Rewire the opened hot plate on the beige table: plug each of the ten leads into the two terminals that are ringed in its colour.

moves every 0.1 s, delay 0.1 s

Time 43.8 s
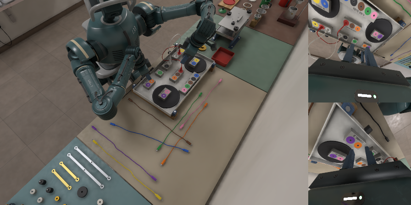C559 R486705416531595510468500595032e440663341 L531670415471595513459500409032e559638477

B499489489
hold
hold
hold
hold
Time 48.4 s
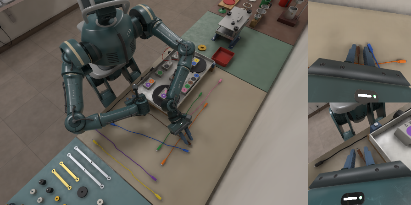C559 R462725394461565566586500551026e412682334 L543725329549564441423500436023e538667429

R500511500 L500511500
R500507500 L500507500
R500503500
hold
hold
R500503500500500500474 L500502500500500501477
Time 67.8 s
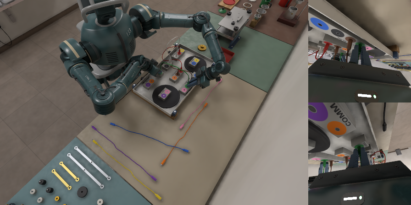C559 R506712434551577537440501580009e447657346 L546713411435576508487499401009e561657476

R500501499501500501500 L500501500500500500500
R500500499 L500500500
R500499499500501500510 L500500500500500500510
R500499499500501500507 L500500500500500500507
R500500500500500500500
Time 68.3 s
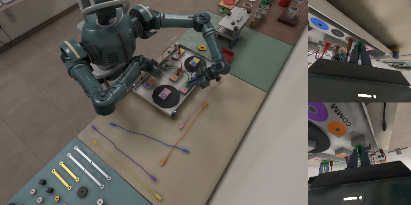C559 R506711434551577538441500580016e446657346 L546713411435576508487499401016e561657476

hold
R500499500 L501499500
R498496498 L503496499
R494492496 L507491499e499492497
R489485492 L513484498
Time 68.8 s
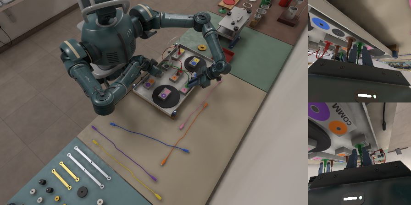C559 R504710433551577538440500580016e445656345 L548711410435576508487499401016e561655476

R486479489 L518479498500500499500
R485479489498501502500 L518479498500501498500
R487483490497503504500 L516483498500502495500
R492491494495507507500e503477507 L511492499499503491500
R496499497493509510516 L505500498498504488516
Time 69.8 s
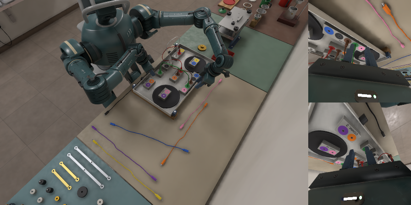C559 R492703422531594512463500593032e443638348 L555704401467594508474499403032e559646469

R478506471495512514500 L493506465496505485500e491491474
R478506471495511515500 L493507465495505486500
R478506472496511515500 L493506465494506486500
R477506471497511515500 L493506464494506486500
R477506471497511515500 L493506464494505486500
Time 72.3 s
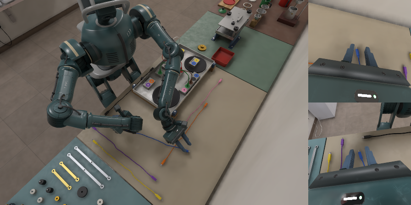C559 R440718355434564539551500586032e408653331 L539718319558564450435499424032e519657416

hold
L500500500
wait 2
R500504499500499500491 L499505500500501500494
R500509498 L499510499501501500500e500510500
R500513498500499500500 L499515498e499517498
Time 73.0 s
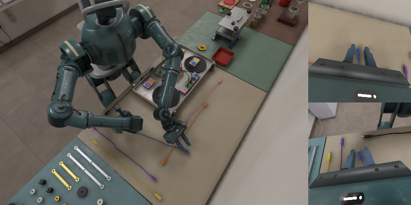C559 R440719355434564538550500587023e408654331 L539720319558564450435500424026e519659416

R499516498 L499518498
R499516498 L499518499
R500515499 L499515500
R500511500 L500511500
R500507500 L500507500
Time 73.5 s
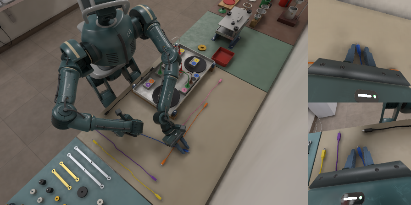C559 R440727354434564538550500587023e410658331 L539728319558565450435500424026e518666415

hold
R500503500
hold
R500503500499500500477 L499502500500500501474
hold
hold
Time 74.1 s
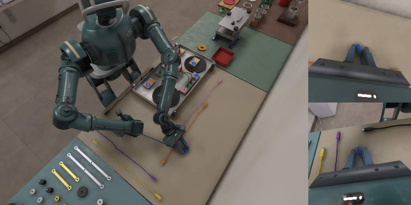C559 R440727355433564538550500587020e410658331 L539729319558564450435500424021e518666415

hold
L500502499
hold
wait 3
R499497498498499497500 L499497500502500502500
R500491497497499494500 L499490501505500505500
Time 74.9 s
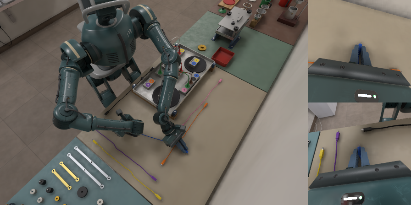C559 R440727355434565538550500587009e409658331 L538729319558565450435500424009e518666415

R501481498495496491500e488481500 L500480504507498507500
R502475498494493489500 L502475508508495509500
R501475497495489489500 L504475514507492510500
R500477495496486490500 L507477520507490510500
R501477495496485490500 L509478523507489509500
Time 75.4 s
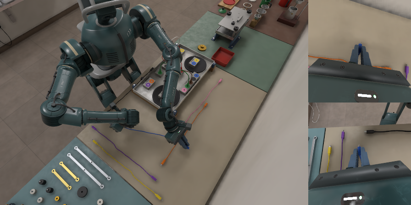C559 R441718353442578525540500592009e403650331 L539719323551578462440500420009e519660416

R502478495497485489500 L509478525506489509500
R503478494498485489500 L508478525506489510500
R504478494498485489500 L507478524506489510500
R506478495499485489500 L506479523505489510500
R508478496500485489500 L505478523505489511500
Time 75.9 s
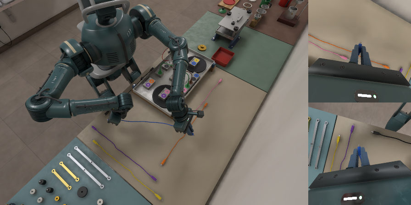C559 R442704350458591503508500600009e392642333 L544705337539590483460500408009e527650421

R511478496500485489500e489490504 L504478522504490511500
R513478496501485489500 L502479520504490511500
R515478496502485489500 L500478519503489511500
R518479496502485489500 L498478518503489511500e504486506
R521478497503485489500 L497478517503489511500e503488506
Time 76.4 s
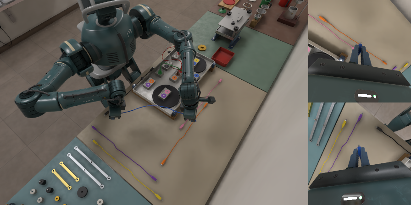C559 R449691348479598495479500598009e387638334 L544692349521598495480500402009e532644426

R523478498503485489500 L495478515502489511500
R526479499504485490500 L493479514501490511500
R528479499505485490500 L492478513501490512500
R531479499505485490500 L490478512501489512500
R533478499506485490500 L489478511500489511500
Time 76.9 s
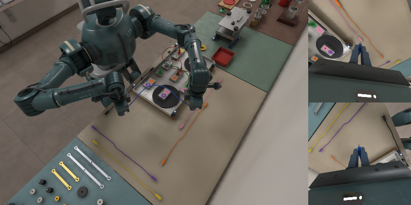C559 R462680347498600499454500589009e390637335 L541681356502600500498500400009e534641429

R534478500507485491500 L488479510499490511500
R535479500507485491500e520495501 L487479510499489512500
R536479500507486491500 L486479509499489512500
R534480500507487492500 L487480508499491510500e507494511
R527485500506489494500 L490485506499493508500
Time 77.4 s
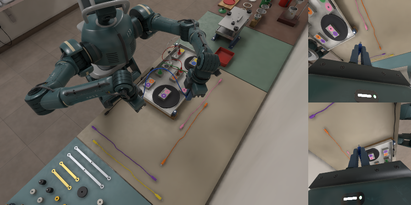C559 R483666347515598515429500570009e404634335 L534668362478598496521500402009e539637435

R517491500504493496500 L493490504499495505500
R508496500 L496495501499498503500
R502499500
R500500500500500500500
L500501500
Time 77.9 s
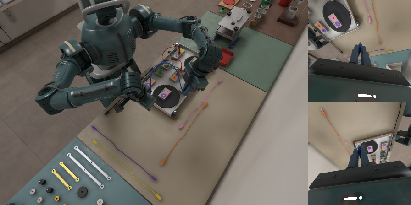C559 R489663347518596522423501564009e408635335 L531664363472596493526500404009e540637437

hold
hold
B500502505
B499506516
B497511531
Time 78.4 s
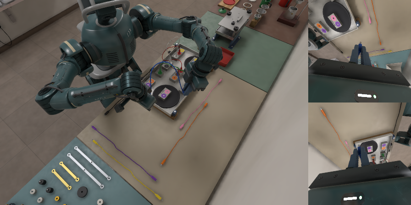C559 R491663348518596522422500563009e411635336 L532664365472596493527501404009e541637440

B496515544
B495519555
B494522563
B493524569
B493525572
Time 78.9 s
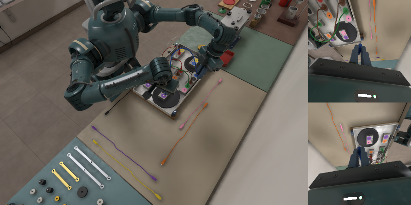C559 R516663370513596525411500546009e443635343 L554664395474596487546500411009e547637473

B493525571
B494523566
B495520560
B496517551
B496514539
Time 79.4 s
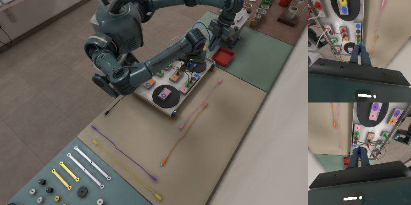C559 R540663403507596527403500524009e472634357 L571664436478596481565500424009e547637506

B497509526
B499504512
L499500498501500500500
hold
hold
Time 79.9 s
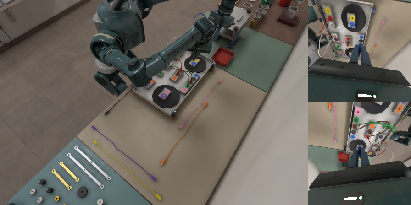C559 R546663415505596528401500516009e482635364 L574664451479596480572501430009e544637519

hold
L501500501
hold
hold
hold
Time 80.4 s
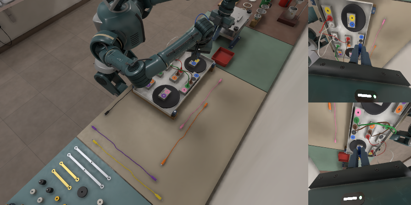C559 R546663416505596528401500516009e482635364 L574664451480596480572501430009e544637519

hold
hold
R505500502502498500500 L497504503498499501500
R511500504504495500500 L493509508496497502500
R520504509507491499500 L488516514494493504500
R527510512509488499500 L483522519493491506500
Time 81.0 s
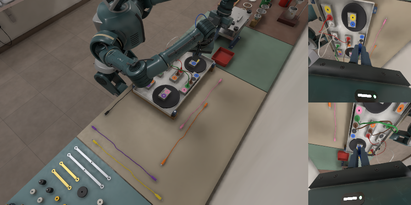C559 R550663417503595532401500510009e486637367 L572667453479595476574499433009e547641529

R529518512510486500500 L482524521492491507500
R528525512511485500500 L482525520491490508500
R520533509512486501500 L486526514490490508500e496523542
R511538505512486502500 L492526508490490507500e494521535
R505540502511485502500 L497527503490490506500e494525528
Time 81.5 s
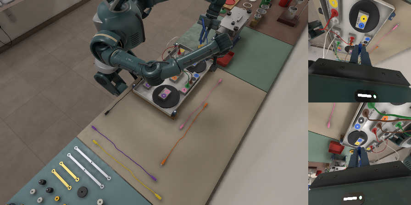C559 R563677423491586551401500483009e499650376 L563681463474586456586500449009e546655553

R501539501510486502500 L499527500491490505500e494524522
R498535504508489502500 L499529497492492504500e494521516
R497530507506492502500 L497530493494495503500
R496525511 L495527488
R494522514e499509497 L494525485499499500500
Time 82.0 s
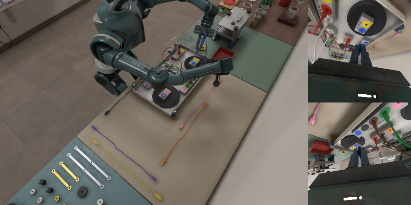C559 R563696425476576560407501463009e502662379 L562697461475576440592500461009e544666560

R494515512 L495518487500499500500
R496510508 L496511493
L498505497
R500501501
hold
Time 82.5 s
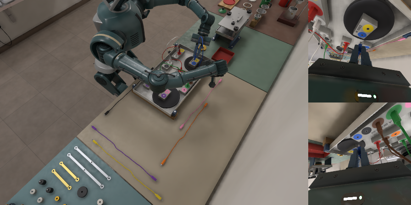C559 R561702430476576560407500463009e502664378 L560704456476576440593500462009e545668558

hold
hold
hold
hold
R500505499 L501503500502500499500
R500509497500499500500 L502507500504500498500
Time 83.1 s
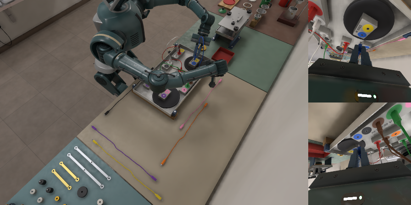C559 R561702430476576560407501463009e502664378 L560704456476576440593500462009e545668557

R500511497 L501510500
R500511500 L500510500
R500510501 L500510500
R500508500 L500508500
R500508500 L500508500
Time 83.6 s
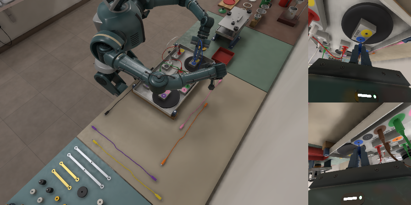C559 R561708429476576560408500462009e502667378 L560708456477579443593500462009e545669556

R500509500 L500509500
R499512500 L500512500
R500515500 L500516500
R500515500 L501513500
hold
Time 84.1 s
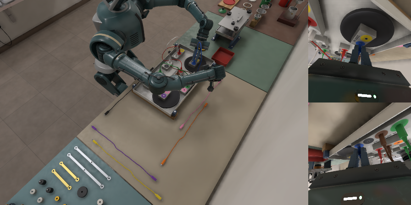C559 R561711429476576561408501462009e502669379 L560712457477578442593499462009e544672557

hold
hold
R500505500499500501500 L501505500501500500500
R500501500 L500500500e500497501
R500500500500499500500 L500499500500500500500e501495499
R500500500500499500510 L500499500500500500510
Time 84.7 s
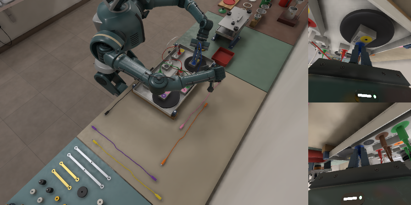C559 R561711429476576561408501462009e502669379 L560712457477578442593499462009e544672557

R500500500500500500507 L500499500500500500507
hold
hold
R500499500
R502495497 L502496503
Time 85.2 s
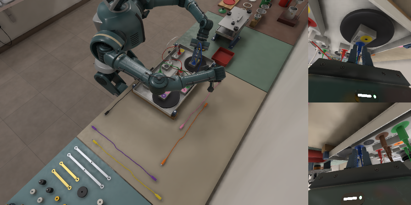C559 R561711429475576561408501462016e502669379 L560712457477578442593499462016e544671557

R504490492 L503490508
R506483486 L506482514
R507477482 L507475518
R507478482e503484504 L507469517
R506483486499500500500 L507464514501500500500
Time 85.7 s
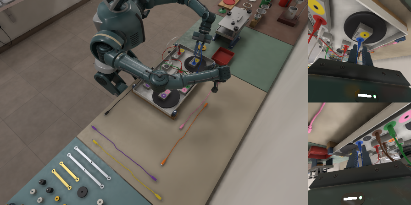C559 R564702422476576561408501462016e503663380 L563701464477578442593499462016e543666562

R505492489496501499500 L507458510504500499500
R503500491492501497516 L509454508508500497516e504470490
R503504490488501495500 L511452508512500495500e505463483
R503506489485502494500 L514452509515499494500e504461477
R503508488484502493500 L515453510516499493500e502461474
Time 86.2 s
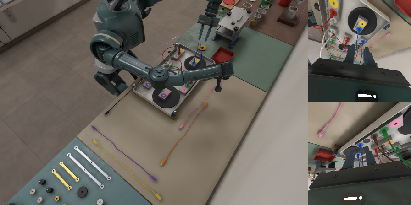C559 R566701416482586547407500464032e502658379 L569675469483588456593500463032e545650556

R503507488485502494500 L514456509515499494500e500463472
R503504492488502495500 L511466507512499495500
R502503495492501497500 L507479504508499497500
L504491502
L501498500501500499500
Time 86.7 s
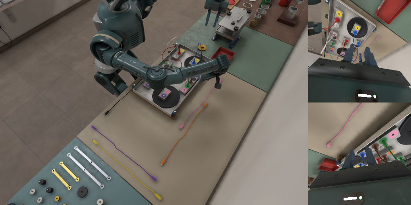C559 R567703412490595530406501466032e500655377 L574659473489596473593500464032e544637545

R500500500
hold
hold
B500497497
B500492493
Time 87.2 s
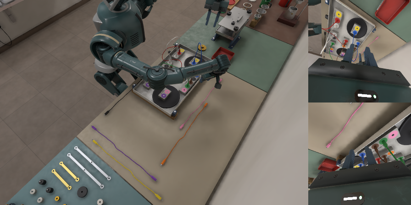C559 R567703411490595530406501466032e500655376 L574659472490596473593500464032e544637545

L500500499 B499487487
B499483482
B499478478
B499474475
B498471471
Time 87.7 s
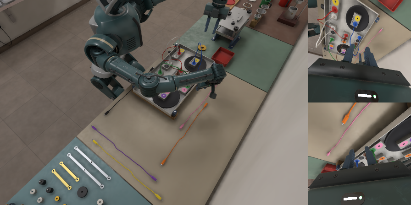C559 R558703392492595531404501473032e488655363 L569659453488596474590500457032e545637527

B498468468
B498466466
B498465465
B497464465
B497464465
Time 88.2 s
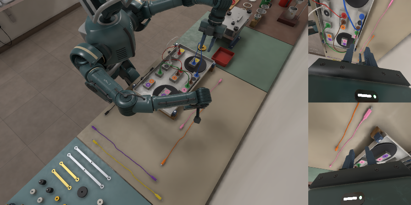C559 R538704361496595532401501486032e465655340 L557659419485596476584500446032e543637496

B498466466
B498468468
R501500501499500500500 B498471471
R500500500 B498474474
B499477477
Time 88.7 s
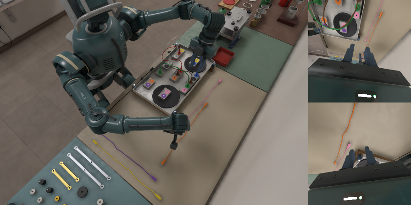C559 R516703334500595531400501498032e441655323 L542659390482596478577500436032e537637468

B499482482
B499487487
B500492492
hold
hold
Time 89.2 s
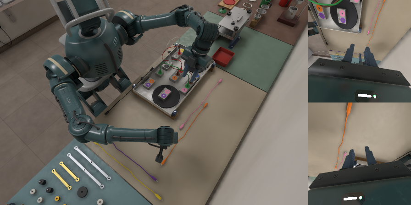C559 R507704325502595531400501502032e432655317 L535659379481596479574500433032e534637458

hold
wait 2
R500500500
hold
hold
R500501498498500500500 L503504501502500499500
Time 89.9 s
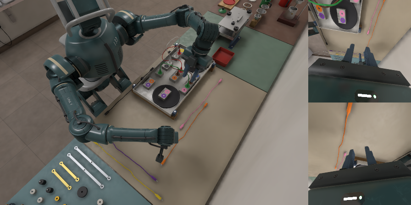C559 R508704325501595531400501502032e432655317 L536659380481596479574500433032e534637458

R500502496494501500500 L506510501504500497500
R500504493490501500500 L511518502508499493500
R500506491486501500500 L515525503511499490500
R499507489483502501500 L518529504512499489500
R500506488482502501500 L519531504513499488500
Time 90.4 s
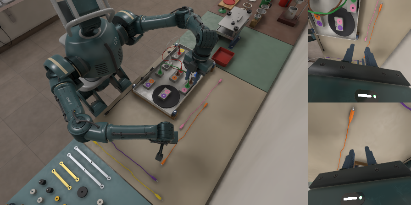C559 R507705322501599517400501503032e432653317 L540667381490599490575500433032e534637455

R500507488482502501500 L519531504513499488500
R500508488482502501500 L519531504513499488500e497503486
R500507488481502501500 L519531504513499488500e496503485
R499506488481502501500 L519531504513499488500
R499507489482502501500e509492507 L519531504513499488500
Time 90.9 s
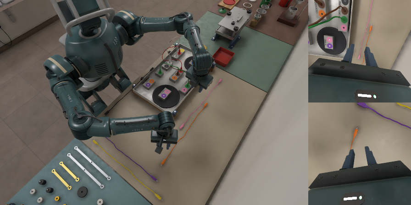C559 R507710315499598478400500508032e434649319 L552686383515597518576500435032e532641446

R500507488482502501500e510494508 L519531504513499488500
R500507489482502502500 L519530503513499488500
R500507489482502502500 L519531503514499488500
R500507488482502502500 L519531503513499488500
R499507488482503502500 L519531504513499489500
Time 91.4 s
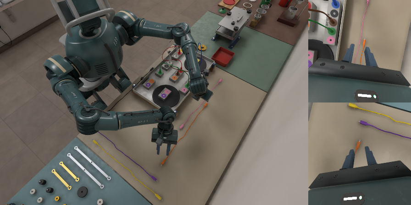C559 R507714308494584446401501512032e440648324 L562704386535584543577500437032e528649433

R499507489483503502500 L518529504513499489500
R500507490485502502500 L516527503512500490500
R500504493489501502500 L512520501508500493500
R500502496493500501500 L507513501505500495500
R500501498496500501500 L503505500
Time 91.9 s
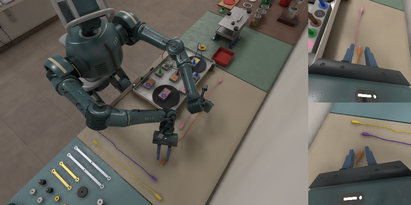C559 R507717303489566426401501516032e446651328 L571718387546566559578500438032e522661423

R500501500
L500500500
hold
hold
R501504500500500499496 L501504500500500500488
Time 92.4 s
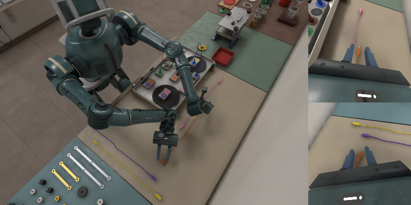C559 R507717303488564424401500516032e446652329 L571718387547565559578500438032e522661423

R503509499 L502509500501500501500
R504514499 L503514500
R504517499 L503517501
R503517500 L502517501
R502514501e504507504 L500514500
